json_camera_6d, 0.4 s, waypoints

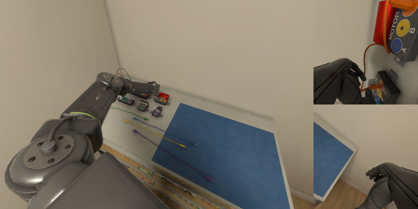R 510 286 156, 0 69 72, 59 -58 56, 81, tips 13 -10 103, 18 89 104, 3 90 105, -11 90 102, -24 88 86. L -71 -99 881, -60 27 76, -44 67 -59, 10, tips 14 -23 91, 14 -55 92, 5 -36 59, -8 -33 55, -18 -33 48. Base. Head 37 46. Camera 622, 0 -70 -72
{"right": {"position": [0.510, 0.286, 0.156], "rotation": [-0.808, -0.422, 0.411, 0.589, -0.584, 0.559], "gripper": 0.081, "thumb": [0.013, -0.010, 0.103], "index": [0.018, 0.089, 0.104], "middle": [0.003, 0.090, 0.105], "ring": [-0.011, 0.090, 0.102], "little": [-0.024, 0.088, 0.086]}, "left": {"position": [-0.071, -0.099, 0.881], "rotation": [0.666, 0.689, 0.286, -0.444, 0.674, -0.590], "gripper": 0.010, "thumb": [0.014, -0.023, 0.091], "index": [0.014, -0.055, 0.092], "middle": [0.005, -0.036, 0.059], "ring": [-0.008, -0.033, 0.055], "little": [-0.018, -0.033, 0.048]}, "base": [0.000, 0.000, 0.000], "head": [0.638, 0.799]}

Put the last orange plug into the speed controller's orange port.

{"right": {"position": [0.510, 0.286, 0.156], "rotation": [-0.811, -0.418, 0.410, 0.585, -0.585, 0.562], "gripper": 0.081, "thumb": [0.013, -0.010, 0.103], "index": [0.018, 0.089, 0.104], "middle": [0.003, 0.090, 0.105], "ring": [-0.011, 0.090, 0.102], "little": [-0.024, 0.088, 0.086]}, "left": {"position": [-0.068, -0.109, 0.873], "rotation": [0.685, 0.694, 0.223, -0.447, 0.642, -0.623], "gripper": 0.010, "thumb": [0.014, -0.023, 0.091], "index": [0.014, -0.055, 0.091], "middle": [0.005, -0.036, 0.062], "ring": [-0.009, -0.033, 0.055], "little": [-0.018, -0.033, 0.049]}, "base": [0.000, 0.000, 0.000], "head": [0.637, 0.799]}
